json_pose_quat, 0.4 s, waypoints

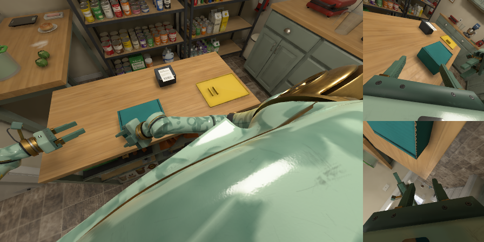R 377 56 133, 45 70 -56, -75 -6 -66, 44. L 541 192 146, 23 -90 -36, -89 -34 30, 86. Base. Camera 85 -38 623, 39 -29 -87, -59 -80 0
{"right": {"position": [0.377, 0.056, 0.133], "rotation": [0.467, -0.726, 0.504, 0.016], "gripper": 0.044}, "left": {"position": [0.541, 0.192, 0.146], "rotation": [0.416, 0.725, -0.393, 0.384], "gripper": 0.086}, "base": [0.000, 0.000, 0.000]}

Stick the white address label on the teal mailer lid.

{"right": {"position": [0.448, -0.081, 0.132], "rotation": [0.491, -0.694, 0.517, -0.099]}, "left": {"position": [0.541, 0.191, 0.146]}}
